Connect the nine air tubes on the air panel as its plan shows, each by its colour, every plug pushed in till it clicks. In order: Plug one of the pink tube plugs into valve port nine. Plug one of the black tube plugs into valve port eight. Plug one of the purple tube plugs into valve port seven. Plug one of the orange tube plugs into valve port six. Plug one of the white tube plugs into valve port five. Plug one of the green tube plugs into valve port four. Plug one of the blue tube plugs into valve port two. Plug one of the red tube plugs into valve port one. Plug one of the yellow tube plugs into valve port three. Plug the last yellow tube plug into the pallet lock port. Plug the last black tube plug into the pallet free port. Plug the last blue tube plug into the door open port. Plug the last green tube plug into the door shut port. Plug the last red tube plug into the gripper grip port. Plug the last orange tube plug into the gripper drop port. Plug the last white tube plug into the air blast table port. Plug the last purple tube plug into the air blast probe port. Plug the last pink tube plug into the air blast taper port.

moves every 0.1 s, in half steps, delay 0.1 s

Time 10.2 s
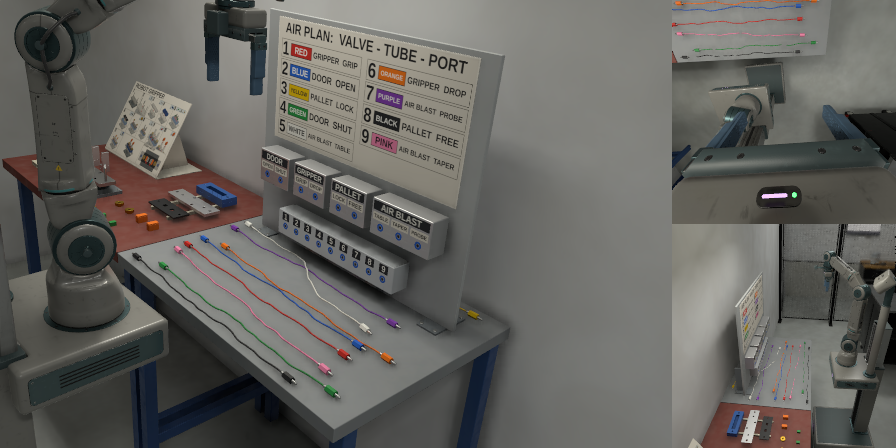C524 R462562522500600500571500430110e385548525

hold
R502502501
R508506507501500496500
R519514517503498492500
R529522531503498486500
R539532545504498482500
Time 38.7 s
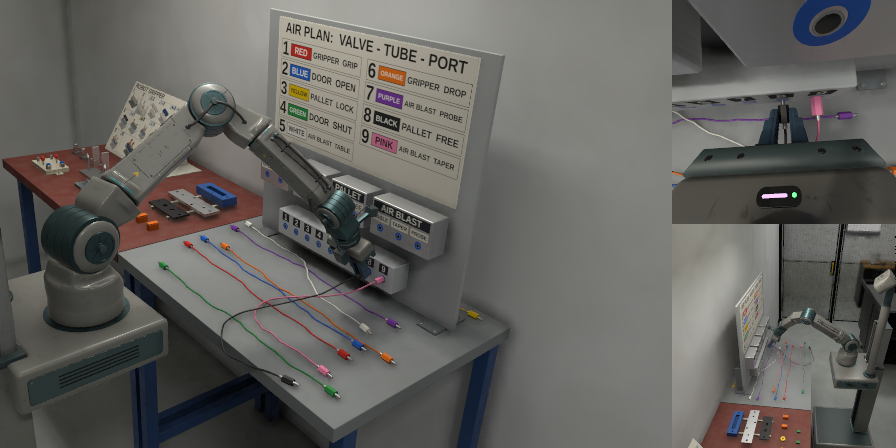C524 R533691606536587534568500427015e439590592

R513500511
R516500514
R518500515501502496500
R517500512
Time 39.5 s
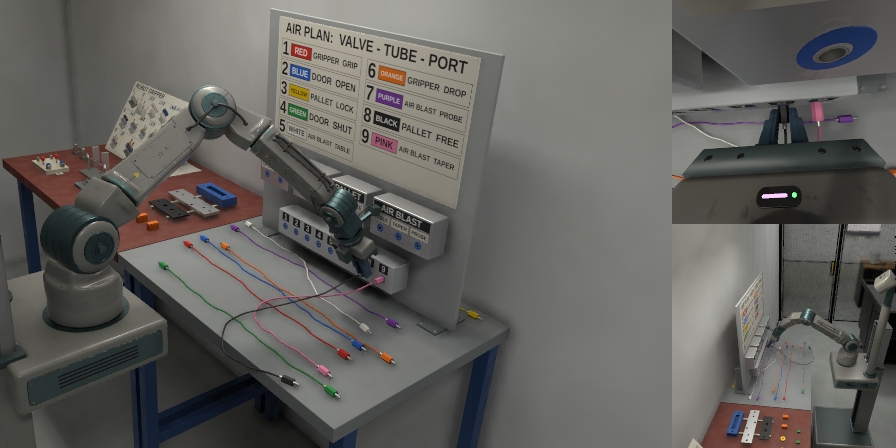C524 R534691607536587533568500427015e439592593

R499500497
hold
R499500497
R499500497
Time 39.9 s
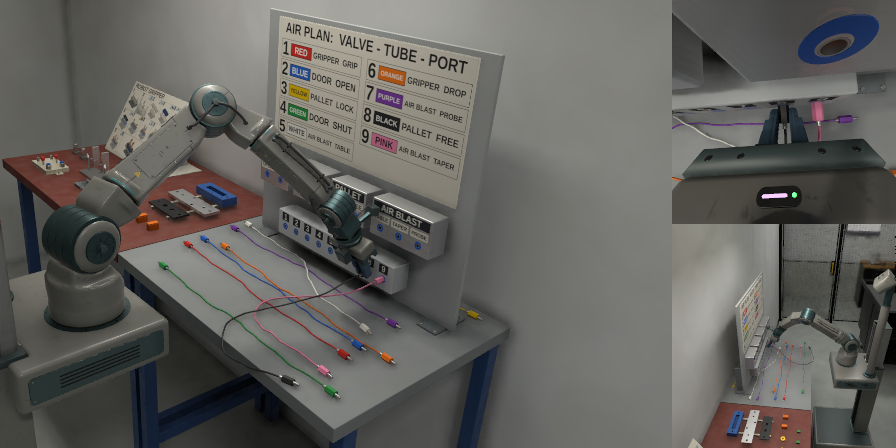C524 R534692607537586534568500426015e439591593

hold
hold
R499500497500500500511
hold
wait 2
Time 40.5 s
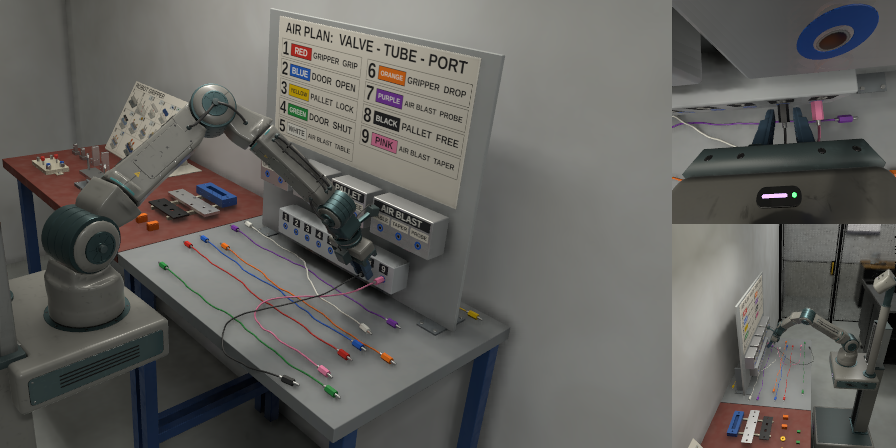C524 R534692607537586534568500427026e439591592

hold
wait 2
R492488493500500500507
R479472486e480478495
R459454484500498500500e461458491
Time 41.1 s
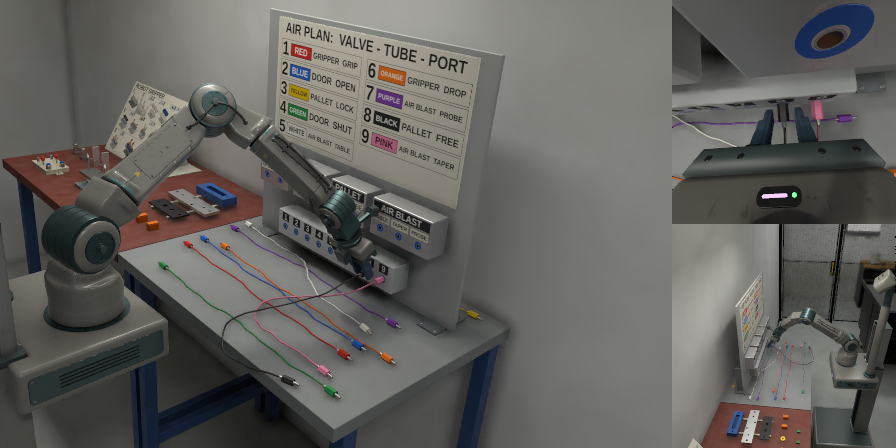C524 R534691606537586534568500427033e439590592

R439450493499494502500
R423460522500488500500
R415478551500480500500
R413496573499474502500e447474507
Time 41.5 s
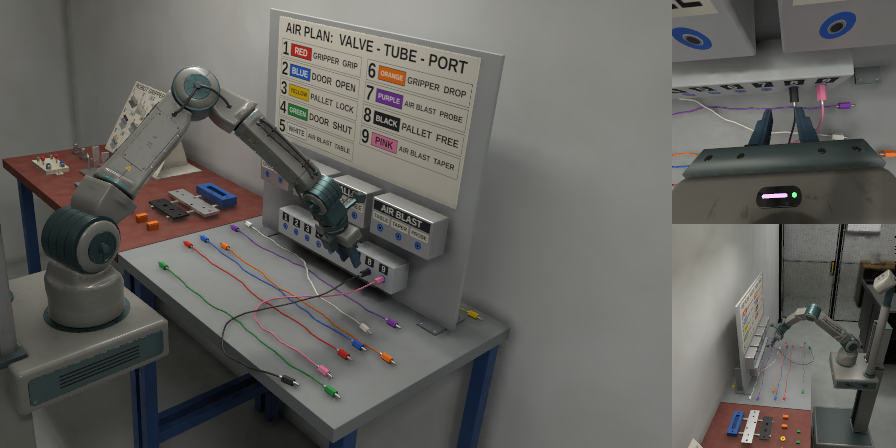C524 R523682605536586535571500429033e429580590

R415502580499470502500e454484511
R416506583500470500500e458488511
R417504581500470500500e461490508
R417504581500468500500e463494508
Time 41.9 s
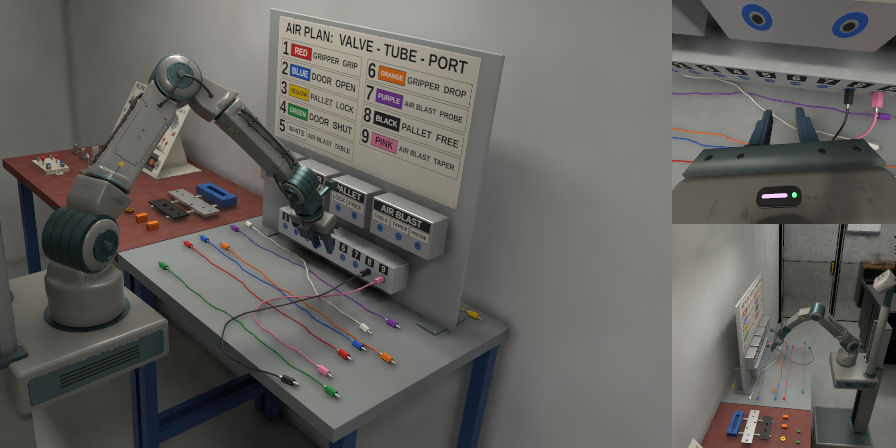C524 R506682621528586542583500444033e419576591

R417506581499468502500e466496512
R417506581500468500500e468498512
R419504582500468500500e468500512
R417504581500468500500e470504513
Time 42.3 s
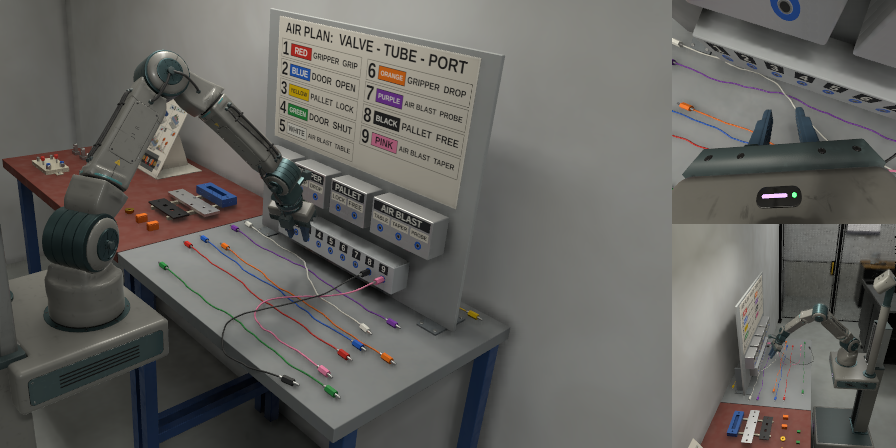C524 R489683638519587546593500464033e412575593

R417504581500470500500e471506515
R417506581500470500500e471508517
R417506581500468500500e472512520
R417506581499468502500e474516521
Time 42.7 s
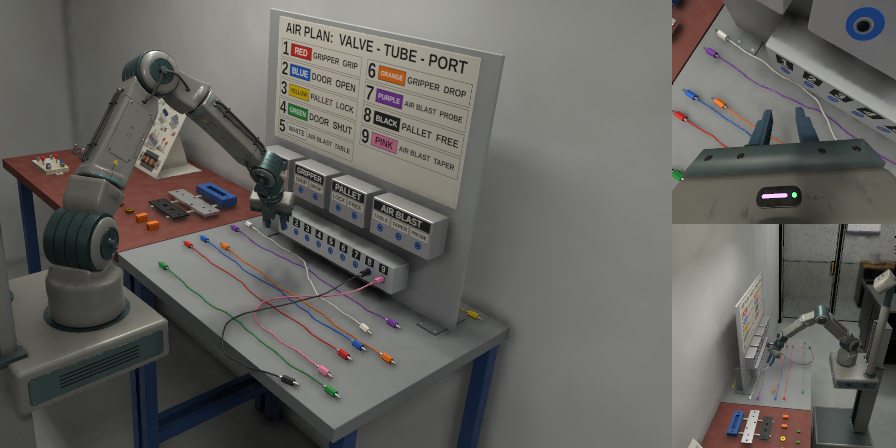C524 R472684655508587549599499484033e406576596

R419506580502468501500e475518523
R421510581502470501500
R422516583500470500500
R428524585500470500500
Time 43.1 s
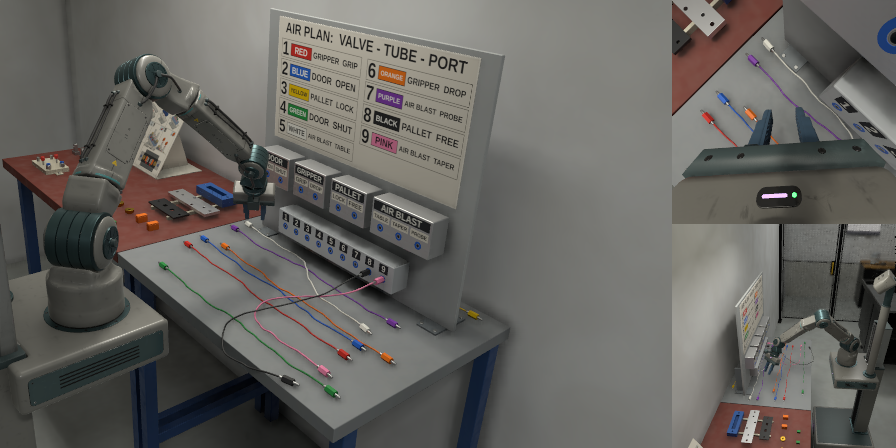C524 R456685671497587550600500507033e401579601

R431532584500470500500
R440540581500476500500e489556543
R450544576500482500500e487560544
R462544565502490501500
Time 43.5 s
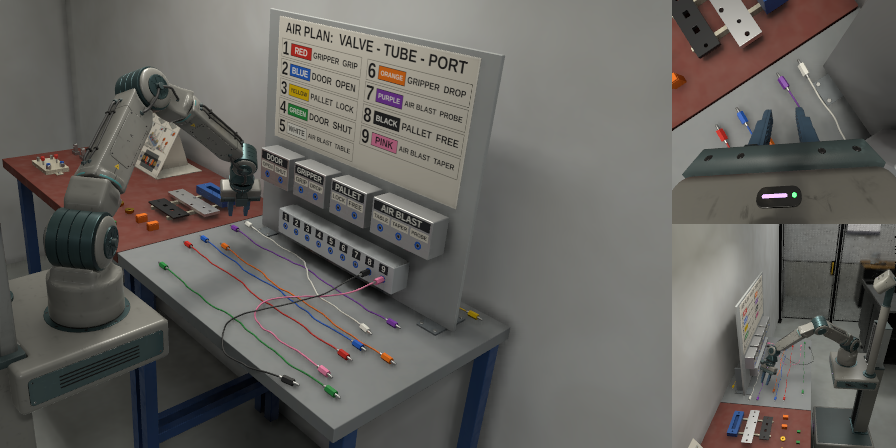C524 R442691688487587548597500526033e398589609

R475538553502496501500
R485530537
R490520524
R496510511
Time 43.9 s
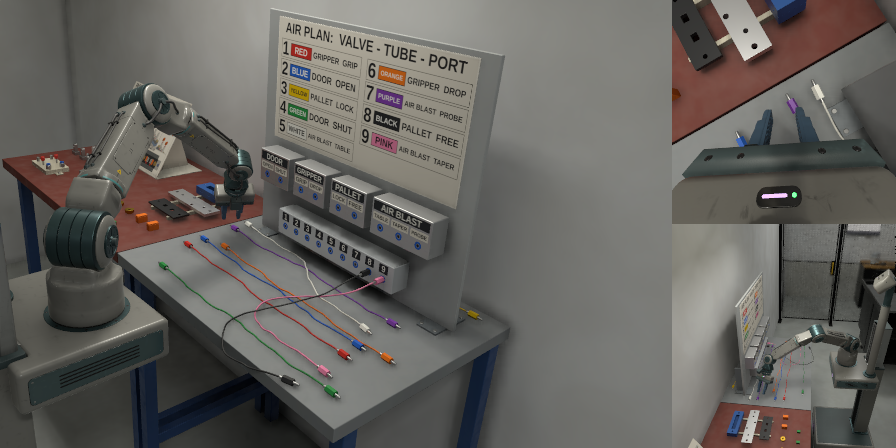C524 R436699699485587547595500531033e397599615

R501502504
hold
hold
hold
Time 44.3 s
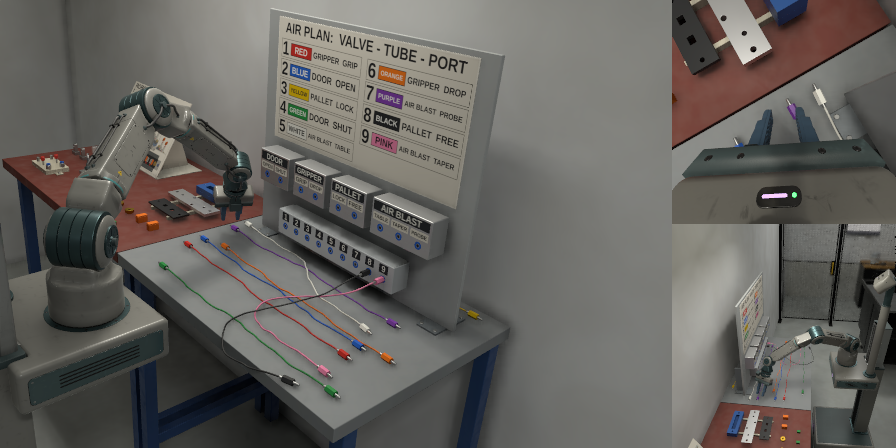C524 R435701701485587548595500531033e398600616

R507508505500500500503
R513520511
R518534515
R518538515
R514536509
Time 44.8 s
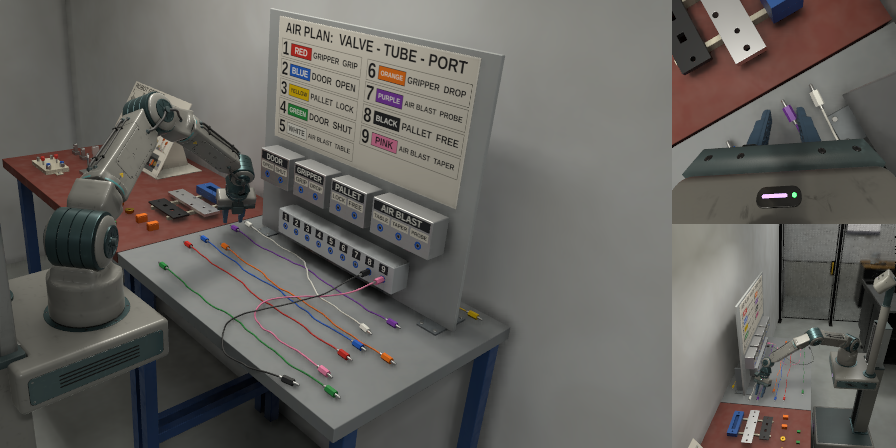C524 R438704703485587547595500531036e400604618

R507528505
R502516501
R501510498
R501506498
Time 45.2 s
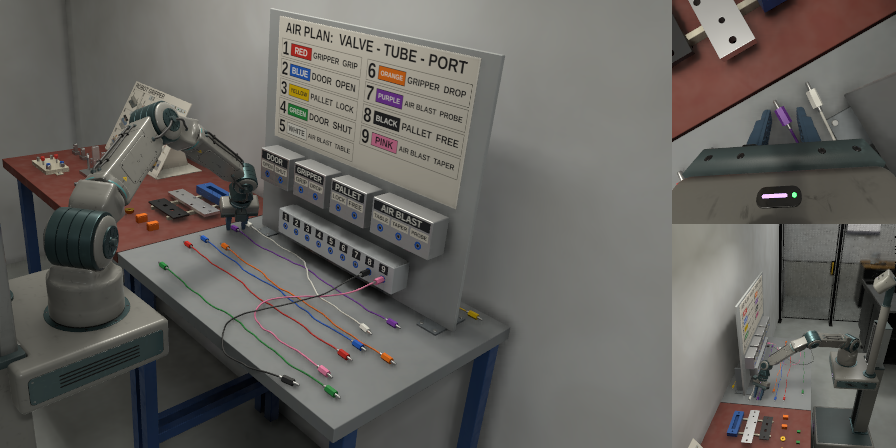C524 R439710704485587548595500531036e402609619

R500506500
hold
hold
hold
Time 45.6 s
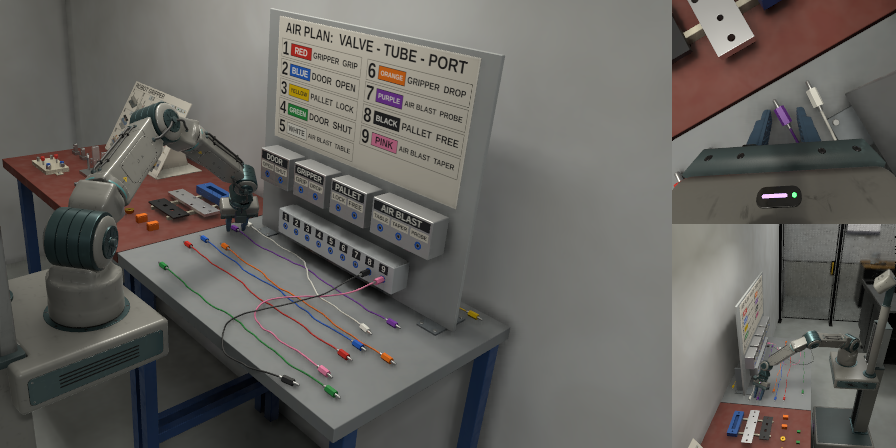C524 R439711704485587548595500530036e402609620

R500506500500498500464
Re493506502
hold
hold
hold
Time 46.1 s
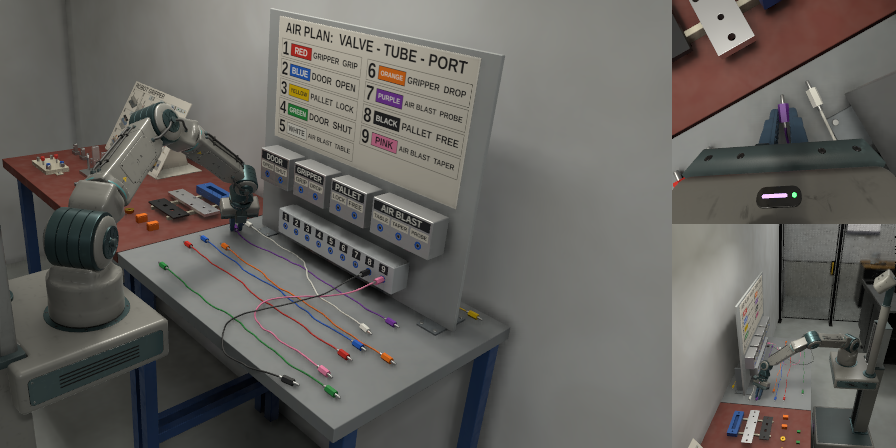C524 R440711704484586548595500531014e402610620

hold
R496490492
R496472482
R494444468500502500500
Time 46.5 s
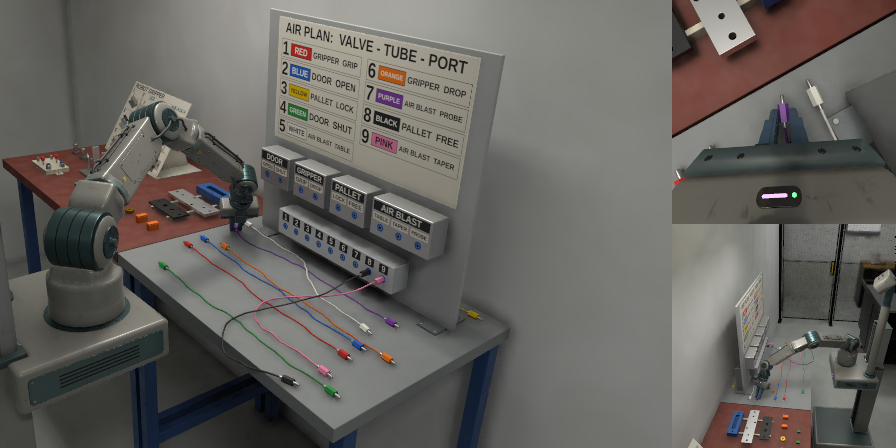C524 R439710703484587548595500531015e402609620

R494422456500504500500
R494408449500508500500
R496404444498512499500e467414450
R497402442498516499500e460416446
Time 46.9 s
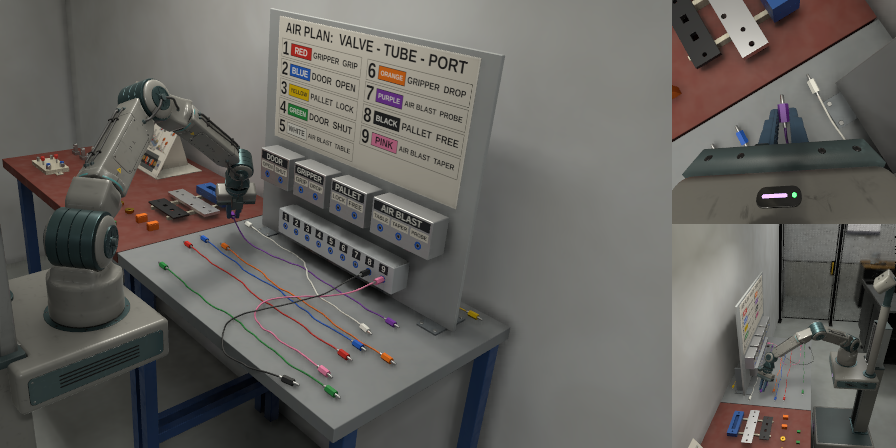C524 R438694694487586549596500527015e398595613

R497400442499520502500e459420441
R503404437499524502500
R511410432500526500500
R523420423500526500500
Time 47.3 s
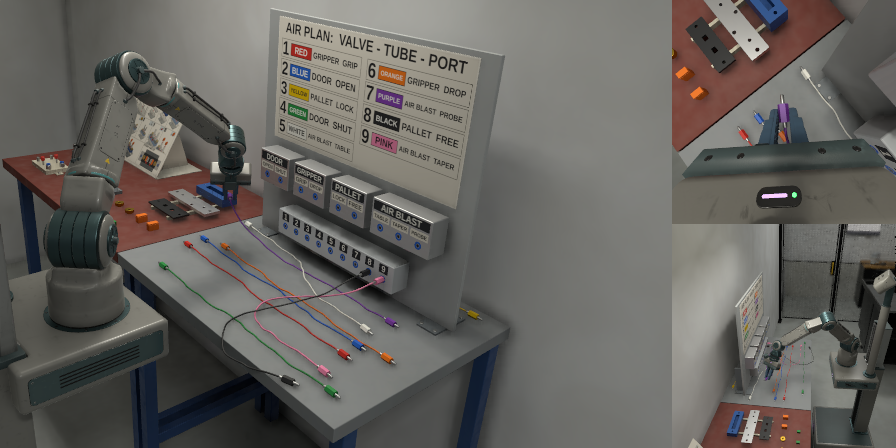C524 R438675682493586550599500513015e390578601

R532430416500526500500
R546448410497526501500e493452436
R556464407497526501500e500462445
R565484406498526499500e509470456
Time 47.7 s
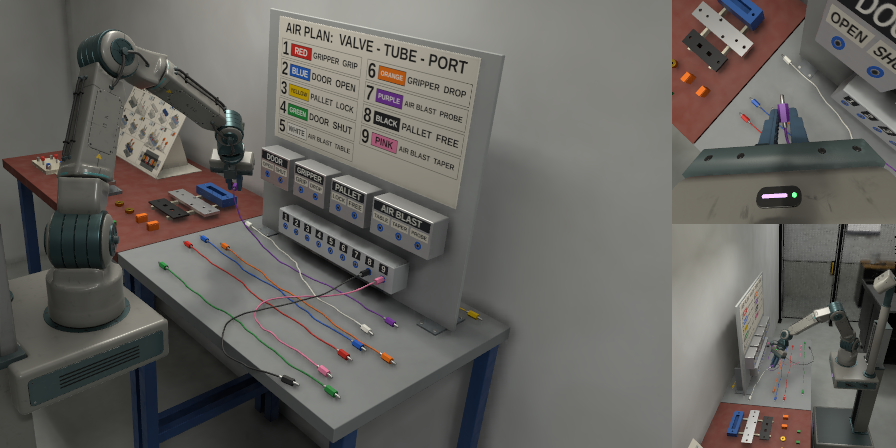C524 R445662665503586550600500495015e387565587

R571498406500526500500e517476464
R574510409500526500500
R575516412500526500500
R575518412498526499500
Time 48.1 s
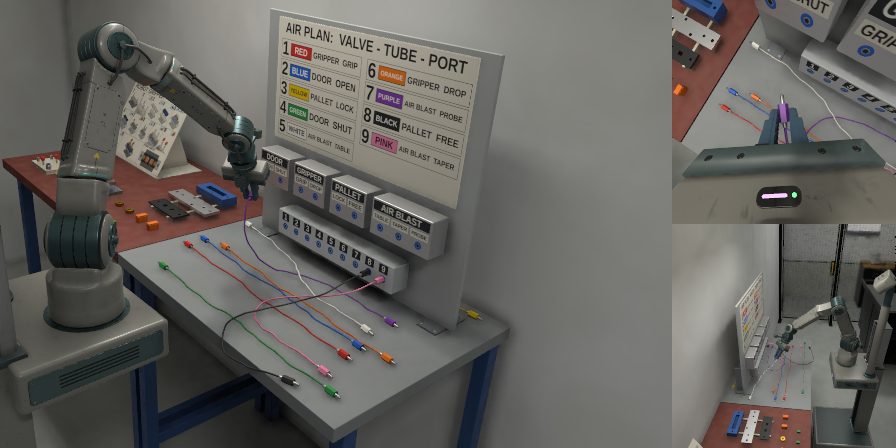C524 R459662646511586549597500477015e391560579

R575518412498526499500e528498493
R575518412500526500500e529502497
R575518414500526500500e532504500
R575516412500526500500e536504500
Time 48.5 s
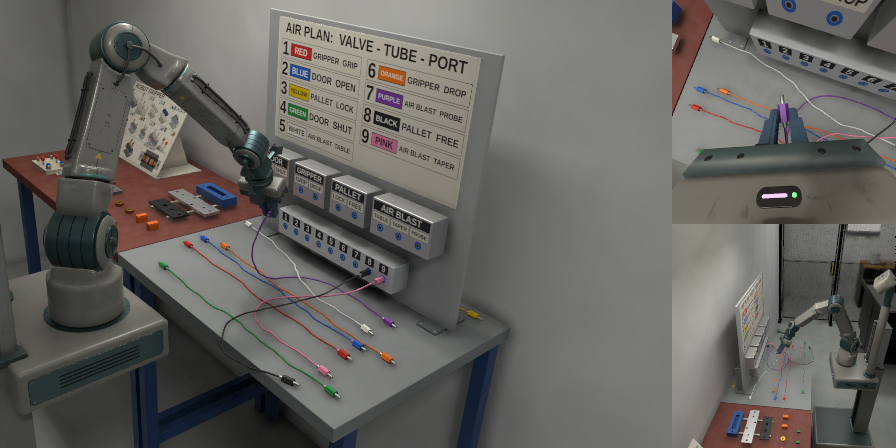C524 R474665629520586546592500460015e397560576

R575516412500526500500e537506502
R577520413500526500500
R578524417500526500500
R583530425498526499500
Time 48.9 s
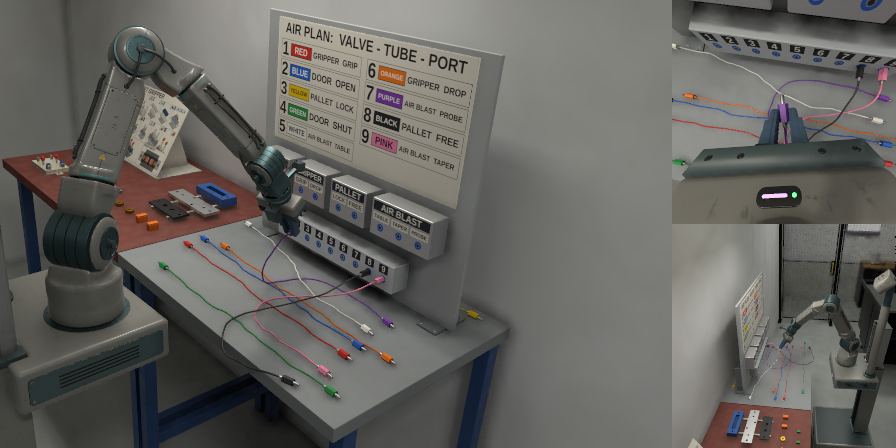C524 R489669611528586542583500444015e405561577

R585540439498526499500e560540536
R585554468500524500500e565556550
R581564499501520498500
R570568524501514498500
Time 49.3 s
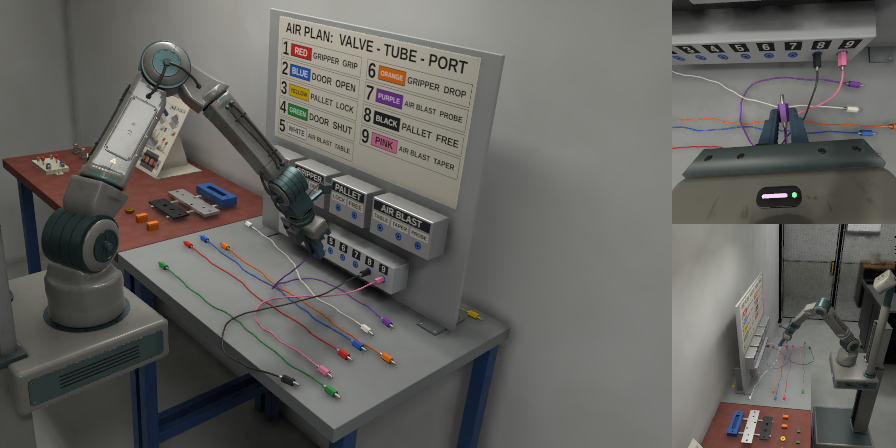C524 R506678600534587536572501431015e417568583

R556562539499510497500
R544548543500506500500
R537532540
R530514530
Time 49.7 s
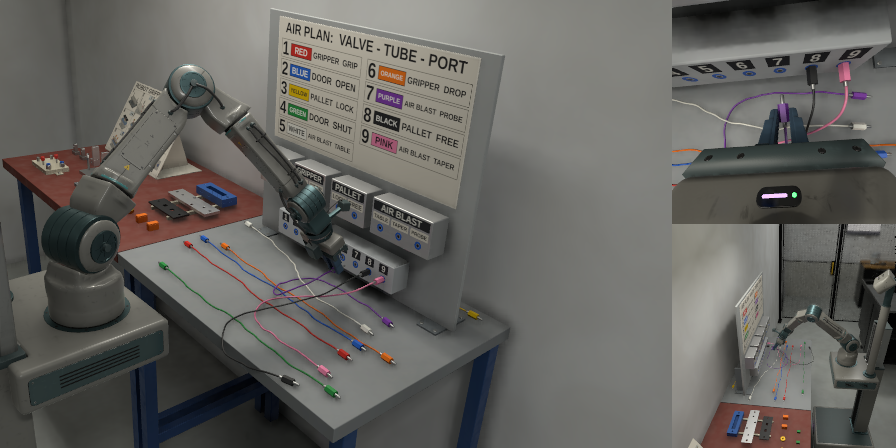C524 R517690607537587534568500426015e427581592

R522504521
R511500512
hold
hold
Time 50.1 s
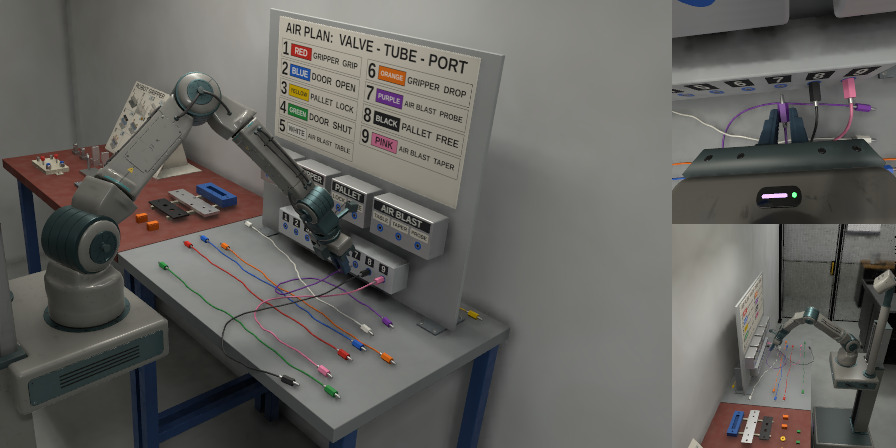C524 R521692611537587534568500426015e430585594

hold
hold
R505498504
R508498507498500499500
R510500508
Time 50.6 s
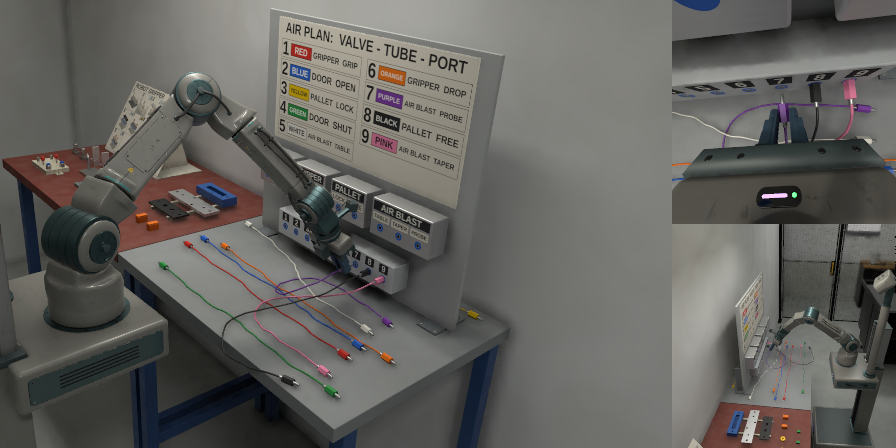C524 R522691611537587534568500427015e430586594

R508500507
R507500505
R505500504
R504500506
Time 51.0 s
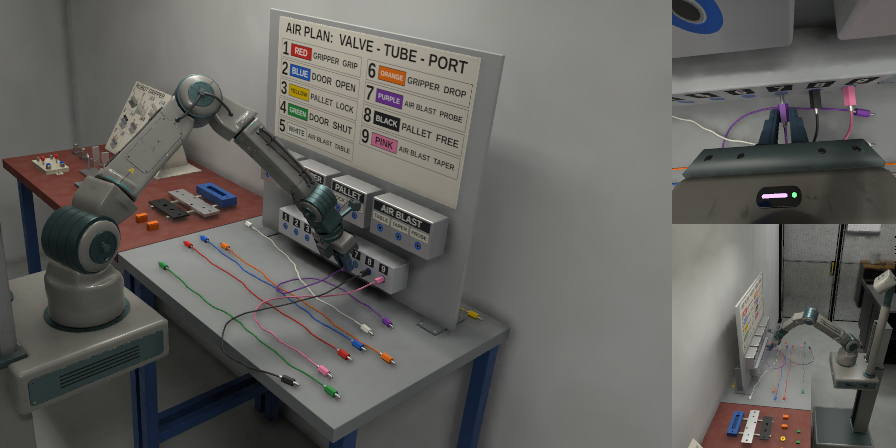C524 R523691613537587533568500426015e431587595

R504500506
hold
hold
hold
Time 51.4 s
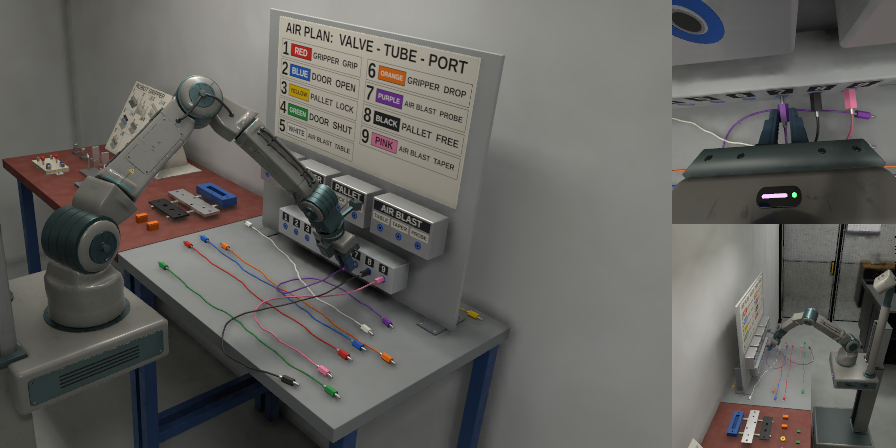C524 R524691613537587533568500427015e431587596

R502500501
R505500504
R508500507e499510508
R510500508
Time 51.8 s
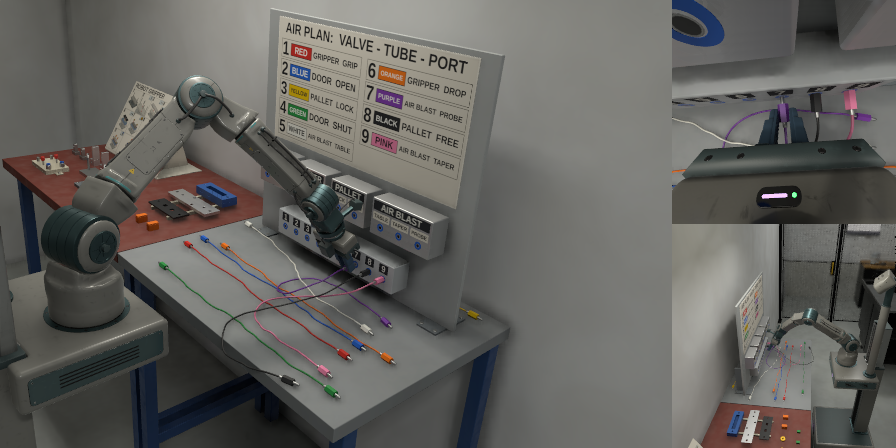C524 R524691614537587533568500427015e431588596

R511500510
R511500510
R511500510
R515500512
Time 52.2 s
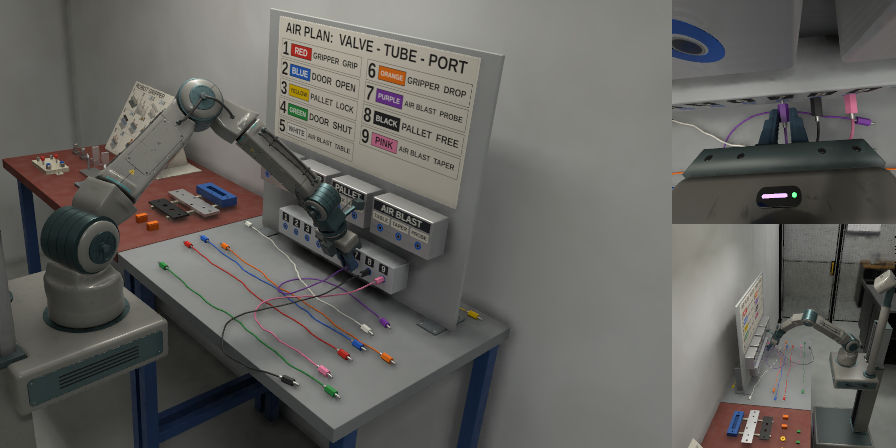C524 R525691615536587533568500427015e431589597

R516500514
R518500515
R515500512
hold
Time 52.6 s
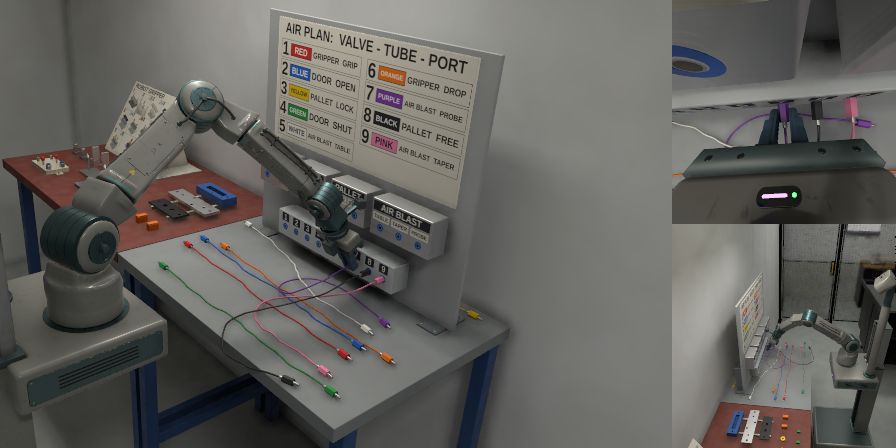C524 R526691615535588533568500427015e432590597

hold
R507500505
R501500498
R499500497
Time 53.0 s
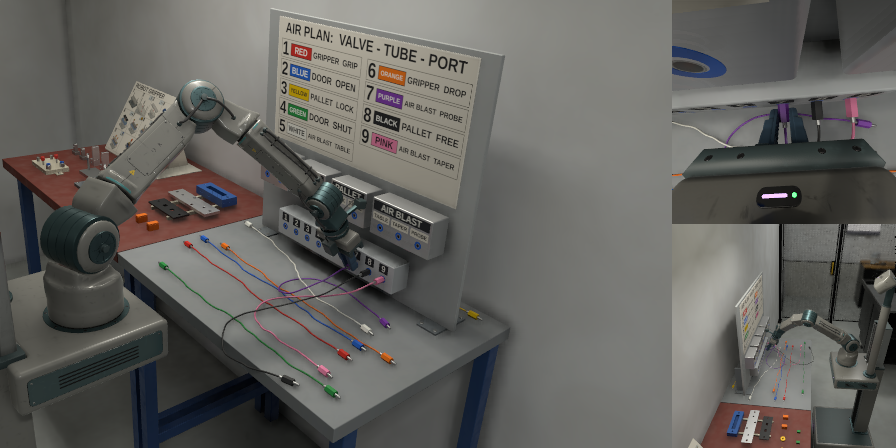C524 R526691615536587533568500427015e432590597

hold
hold
R499500497500500500511
hold
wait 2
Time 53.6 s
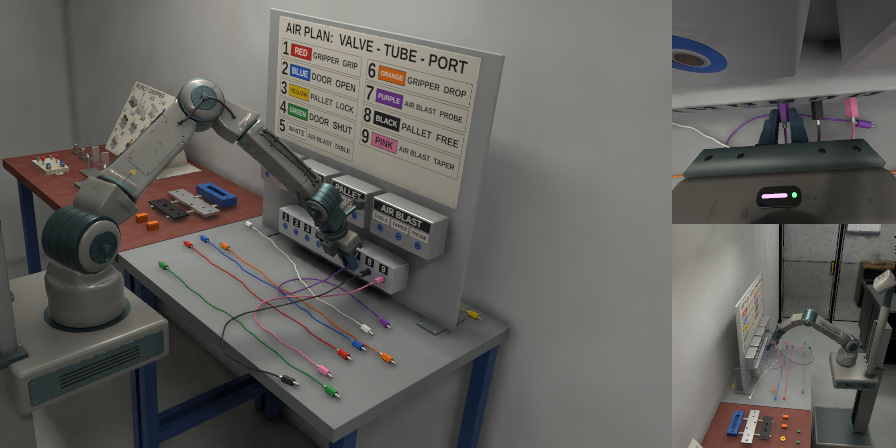C524 R526692615537587534568500427015e432589597

hold
hold
hold
hold
R492486493
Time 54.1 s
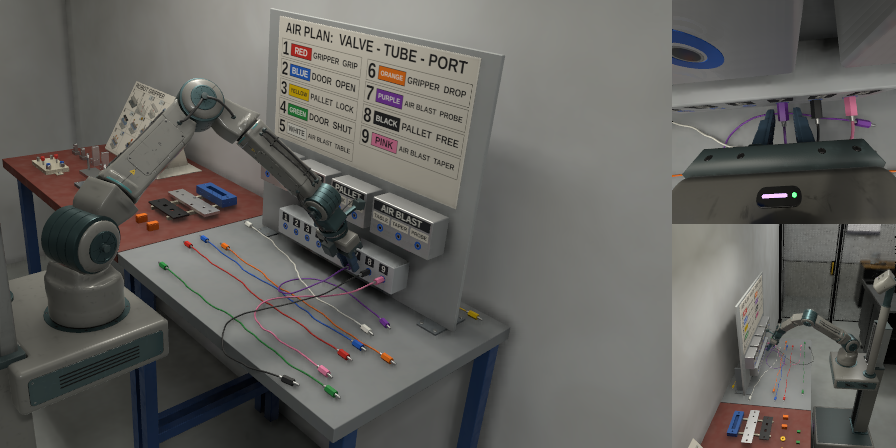C524 R526692615537587533568500427026e432589596

R479472486
R457456483500496500500
R438450489500490500500e453444477
R426460510500478500500e450448478
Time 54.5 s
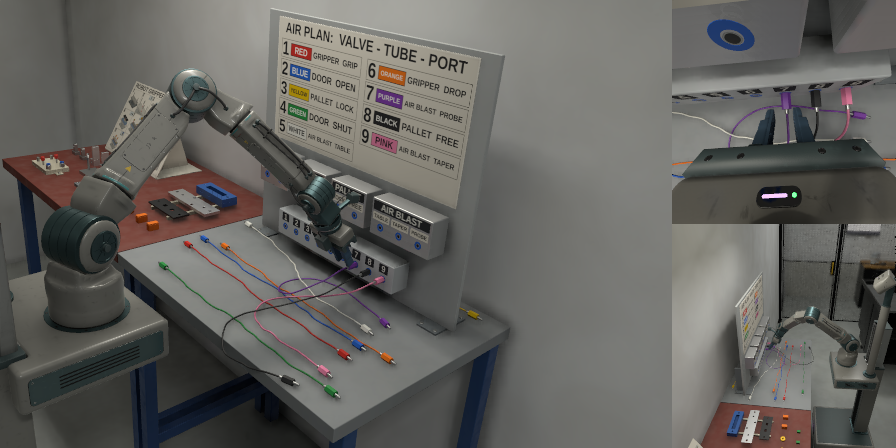C524 R520685613536587534569499428026e428584594

R421478532500468500500e459462484
R425496546500462500500e472478490
R429502552500460500500
R433504553499460502500
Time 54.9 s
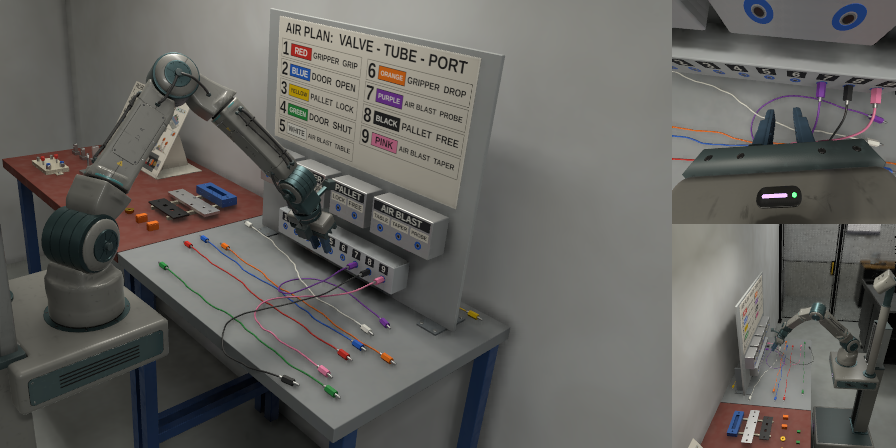C524 R505681619528587541583499445026e419575591

R434504551499460502500
R434506551500460500500
R434506551502460501500e483498505
R434506549500462500500
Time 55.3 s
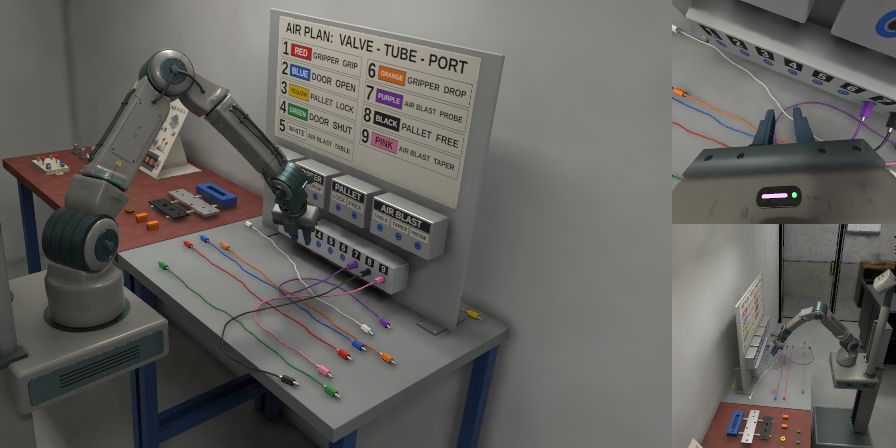C524 R491682630516587547595499470026e416573590

R432506548499462502500
R432504548499460502500
R434504549500460500500
R434504549500460500500
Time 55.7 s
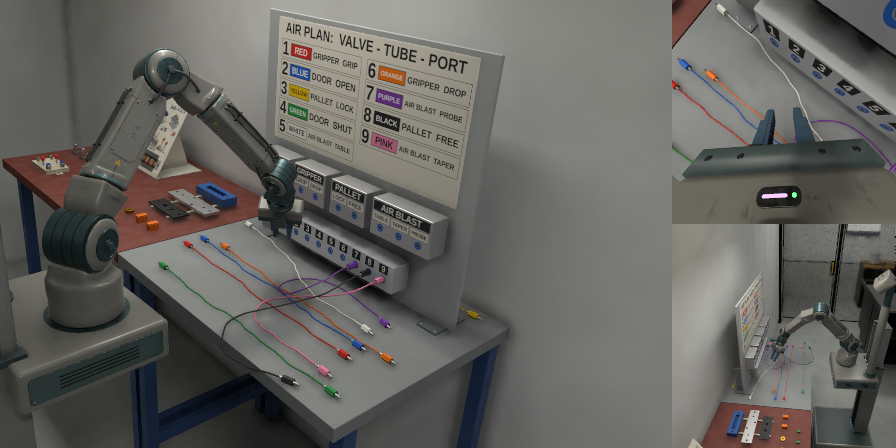C524 R478683640502587549600500497026e413574591

R432506548500462500500e486508516
R435506547500462500500e485512518
R434510549500460500500e486514521
R435512547499460502500e491516520
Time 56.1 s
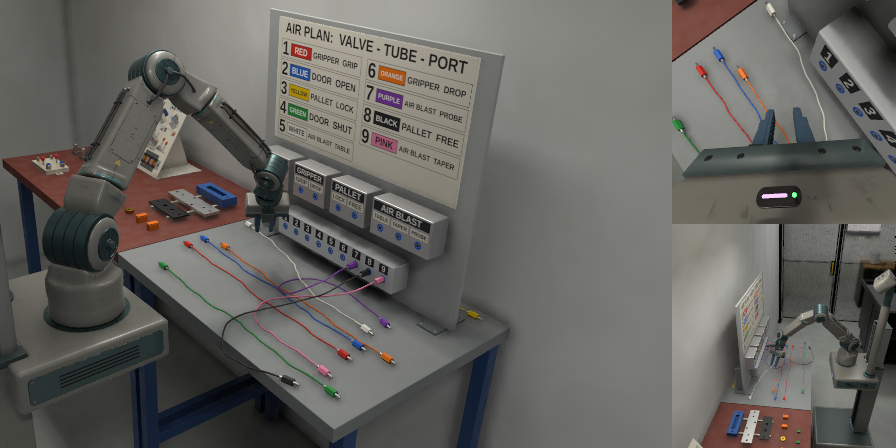C524 R465685650489587548597499524026e410575594

R435516545499462502500e492518523
R436520543500462500500e492522523
R438524544502462501500e493526527
R435534545502464501500
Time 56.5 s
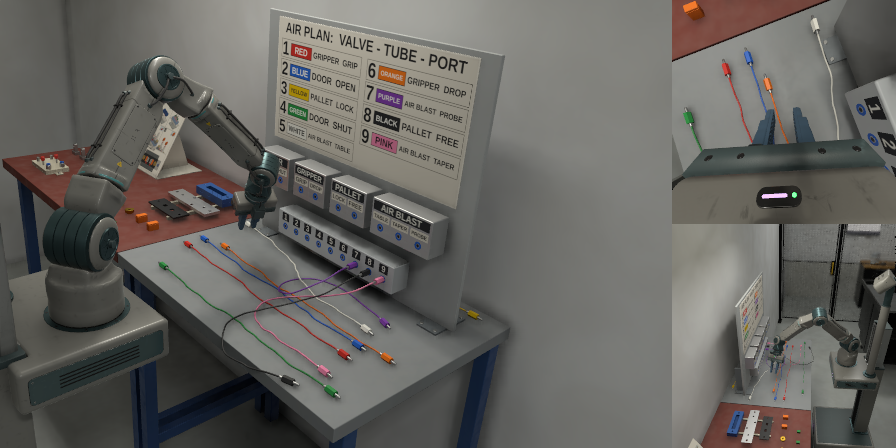C524 R452688659476587543587500549026e408578598

R437542546500468500500
R444548540500480500500
R457544532500490500500
R472536520
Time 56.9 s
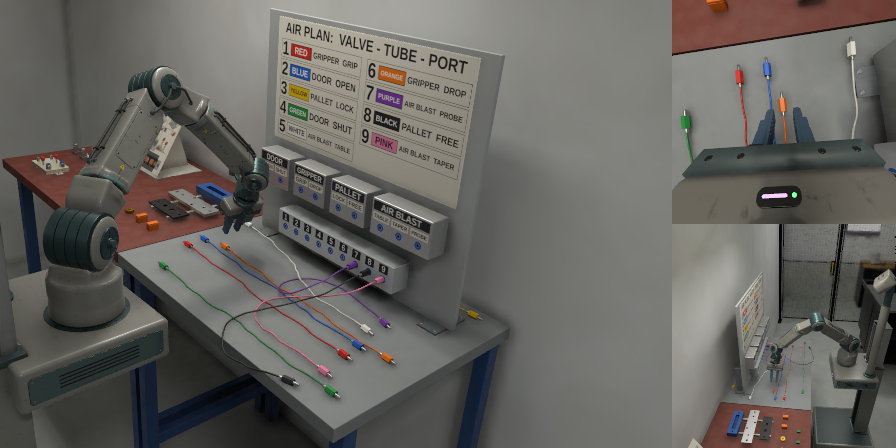C524 R440697668468587538576500565026e407585605

R485526514
R492514506
R497504501500500500500
hold
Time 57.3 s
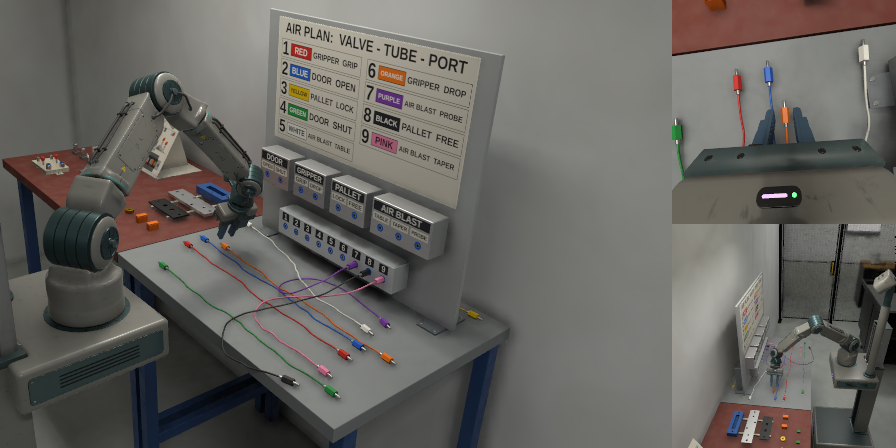C524 R437701671468587538576500565026e406589608

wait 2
R504510501
R506520502
R508532503e507526515
R505536504502500501500e507528515
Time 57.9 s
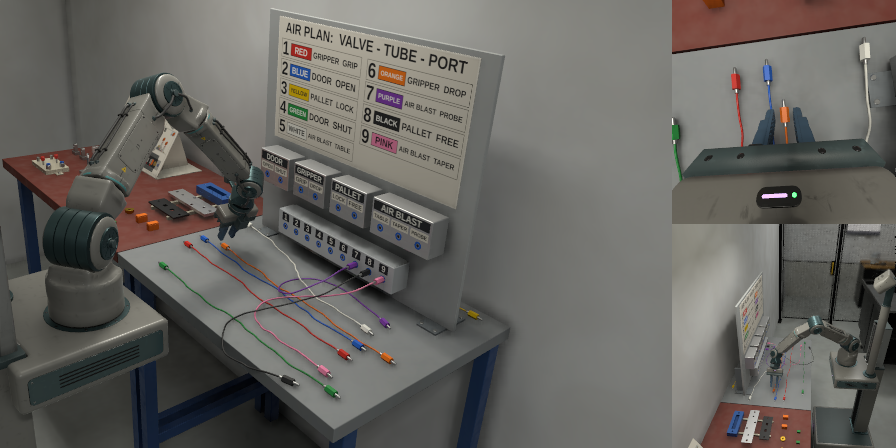C524 R437703671468587537576500565026e407590608

R502534501
R502524501
R501514498
R500508500
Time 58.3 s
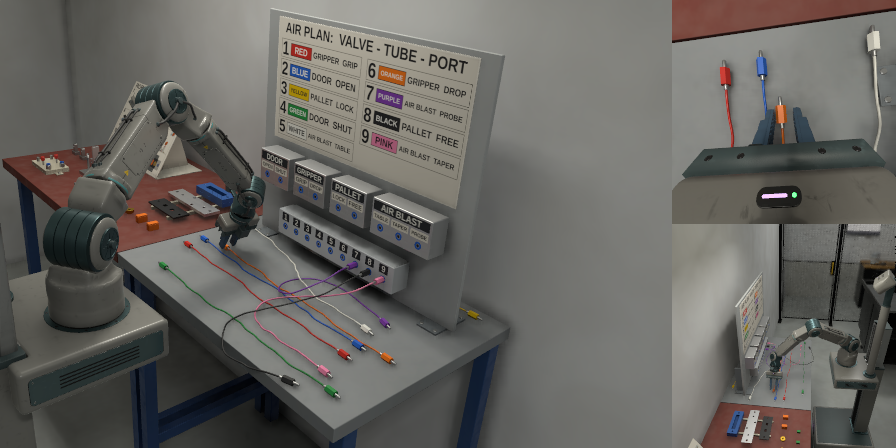C524 R438710671467587538576500565026e409594611

R500508500
R500506500
hold
hold
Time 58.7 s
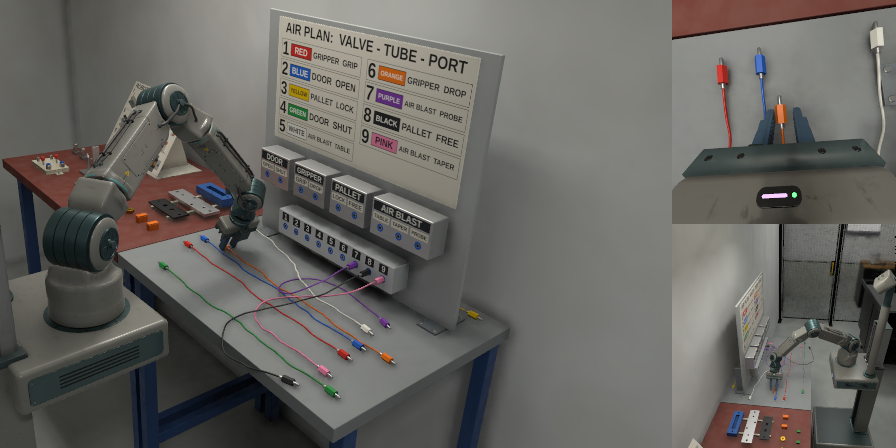C524 R438711671467586538576500565026e409595611

hold
R501504498500500500475
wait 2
R500504500498500499500
hold
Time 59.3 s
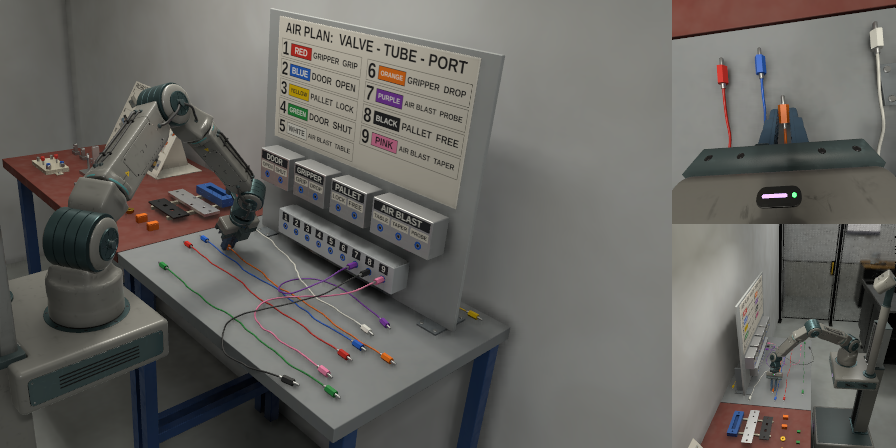C524 R438711671467586539576500565015e409595611

hold
R500488494
R502466488
R505434480500504500500
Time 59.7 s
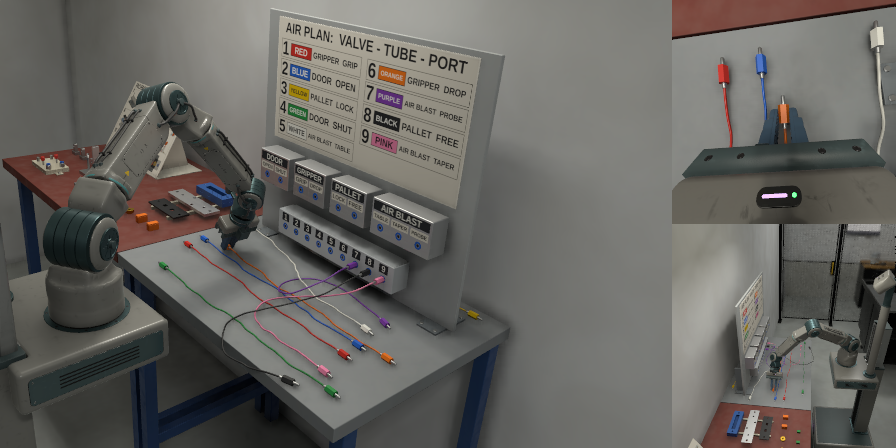C524 R438710670468587538576500565015e409595611

R509414474500508500500e482438462
R517408464500520500500e477430452
R526412456500530500500e476430447
R534424451499538502500
